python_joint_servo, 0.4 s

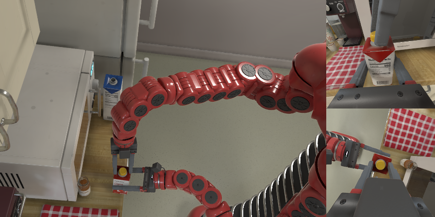R joints 25 33 -25 2 21 -33 -72, 658 41 176, -5 27 -96, 98 19 0, 40. L joints -43 -1 29 28 -11 -21 -106, 674 43 102, 97 -2 -26, -2 -100 0, 54. Torso joints 785. Camera 645 564 1280, -8 -58 -81, -99 -5 14
right.servo_j([0.442, 0.569, -0.443, 0.035, 0.374, -0.570, -1.249])
right.gripper.move(0.040)
left.servo_j([-0.744, -0.026, 0.511, 0.490, -0.187, -0.370, -1.848])
left.gripper.move(0.054)
torso.move(0.785)

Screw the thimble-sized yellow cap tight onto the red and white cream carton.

right.servo_j([0.261, 0.586, -0.412, 0.016, 0.165, -0.583, -1.186])
left.servo_j([-0.757, -0.028, 0.500, 0.483, -0.212, -0.365, -1.841])
left.gripper.move(0.049)
torso.move(0.792)
